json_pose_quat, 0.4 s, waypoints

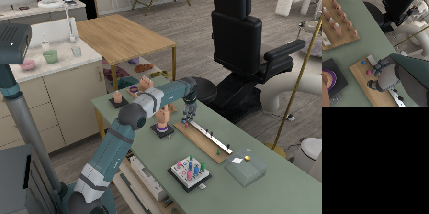R 601 345 65, -31 -19 -93, 79 49 -37, 21, tips 15 29 124, 24 65 125, 7 65 125. Camera 160 -538 870, 26 76 -59, 94 -33 -1
{"arm": {"position": [0.601, 0.345, 0.065], "rotation": [0.090, -0.480, -0.857, 0.163], "gripper": 0.021, "thumb": [0.015, 0.029, 0.124], "index": [0.024, 0.065, 0.125], "middle": [0.007, 0.065, 0.125]}}

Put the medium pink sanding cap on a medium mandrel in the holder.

{"arm": {"position": [0.600, 0.346, 0.062], "rotation": [0.093, -0.481, -0.856, 0.163], "gripper": 0.022}}
